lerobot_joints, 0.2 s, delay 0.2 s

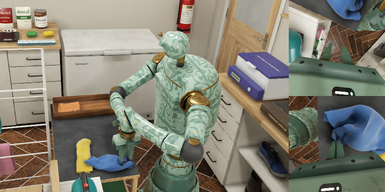R joints 67 -5 -84 89 96 -118 18, 367 107 18, 5 3 -100, 92 38 5, 2. L joints 98 67 -86 123 130 -114 14, 401 296 169, 0 0 -100, -98 -17 0, 31. Torso joints 319. Base. Camera 712 1371 1132, -28 -82 -50, -96 28 8
{"right_j1.pos": 67.3, "right_j2.pos": -4.9, "right_j3.pos": -84.1, "right_j4.pos": 89.5, "right_j5.pos": 96.4, "right_j6.pos": -117.9, "right_j7.pos": 17.7, "right_grip.pos": 2, "left_j1.pos": 97.5, "left_j2.pos": 67.1, "left_j3.pos": -85.8, "left_j4.pos": 122.9, "left_j5.pos": 130.1, "left_j6.pos": -114.3, "left_j7.pos": 13.6, "left_grip.pos": 28, "t1.pos": 318.5, "forward.pos": 0.0, "left.pos": 0.0, "turn_left.pos": 0.0}

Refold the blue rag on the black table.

{"right_j1.pos": 69.2, "right_j2.pos": -4.4, "right_j3.pos": -84.4, "right_j4.pos": 91.2, "right_j5.pos": 99.2, "right_j6.pos": -119.4, "right_j7.pos": 20.5, "right_grip.pos": 0, "left_j1.pos": 97.6, "left_j2.pos": 67.2, "left_j3.pos": -85.8, "left_j4.pos": 123.0, "left_j5.pos": 130.1, "left_j6.pos": -114.4, "left_j7.pos": 13.7, "left_grip.pos": 28, "t1.pos": 318.4, "forward.pos": -0.1, "left.pos": 0.0, "turn_left.pos": 0.0}
